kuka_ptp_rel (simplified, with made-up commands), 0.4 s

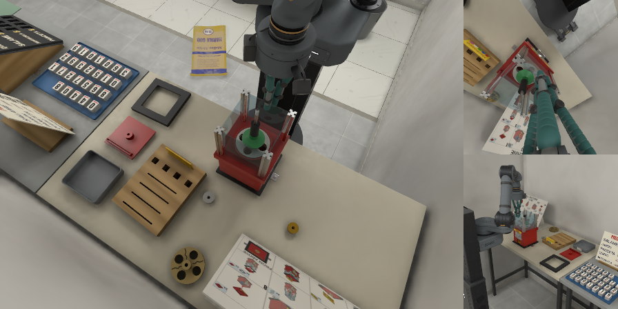R joints 65 -105 21 96 -22 76 109, 399 84 261, 0 -2 -100, -100 0 0, 7. Torso joints 855. Base. Camera 755 191 754, -35 -21 -91, -50 86 -1

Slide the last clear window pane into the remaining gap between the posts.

PTP_REL {A1 -0.09, A2 0.11, A3 0.14, A4 -0.09, A5 -0.03, A6 0.02, A7 -0.01}
GRIP(18.2)
